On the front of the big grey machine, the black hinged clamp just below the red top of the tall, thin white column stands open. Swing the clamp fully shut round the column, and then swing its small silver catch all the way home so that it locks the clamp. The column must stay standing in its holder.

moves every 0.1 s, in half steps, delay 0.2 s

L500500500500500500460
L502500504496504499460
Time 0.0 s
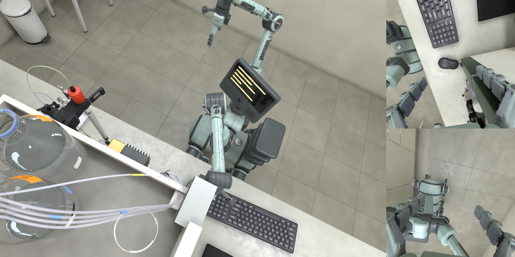C567 R558715470500600500543500590116e632694486 L540715275500600500457500410116e548685354

L506498512490508497460
L509496524482514497500
L507494533476518495460e492520577
L504492538472522494460e471534584
L498490539470524493460e461544584
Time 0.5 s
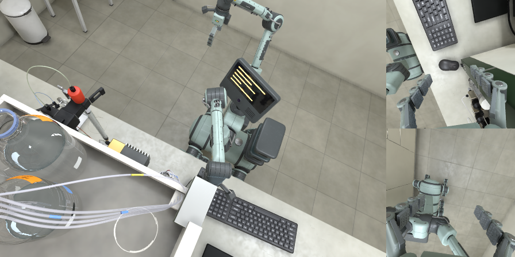C567 R558715470500600500543500590116e632694486 L542714280502599488448490415082e548687365

L492486540470522493460e462548579
L488484539472522494460e463552572
L482484539473524492462e463556565
L478482539472524491500e466560562
L472480539470522493500e468562556
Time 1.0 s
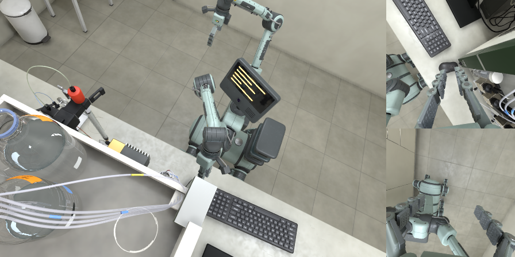C567 R558715470500600500543500590116e632694486 L539711291502592460430473434009e538701387

L470478540472522494500e468562549
L465476539472522494500e468562541
L462476539472522494500e469560534
L458474538473522492500e468560529
L457472537472524494500e469558521
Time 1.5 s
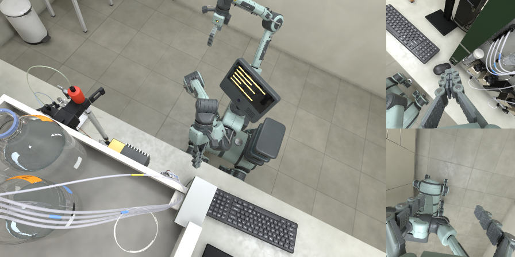C567 R558715470500600500543500590116e632694486 L530705301496577436416463460000e530718400

L452472536472524494500e471558518
L449470537472522494500e475554513
L448468536472522494500e472552507
L446468534472522494500e470546500
L445468533472524494500e468546496
